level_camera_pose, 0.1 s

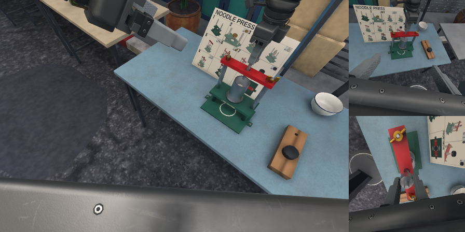R 264 352 440, 0 100 0, 66 0 75, 27. L -20 157 285, 69 64 34, 45 -2 -89, 110. Base. Camera 670, 0 85 52, 100 0 0
R566588360500600500566500575027 L495539321569564534545498411110 B500500500

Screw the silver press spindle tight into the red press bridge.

R566588360500600500596500527000
